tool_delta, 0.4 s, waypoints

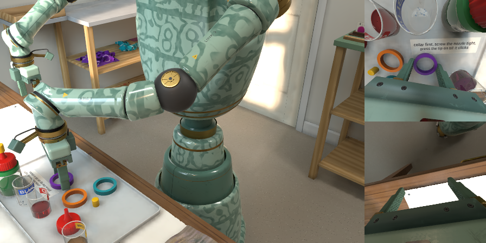R -514 543 1113, 0 100 0, 72 0 -69, 110. L -301 569 714, 0 100 0, -51 -1 86, 56. Base. Camera 588, 0 50 87, 100 0 0

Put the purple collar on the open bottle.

R484555498473500535500 L496512431496496457495 B500500500
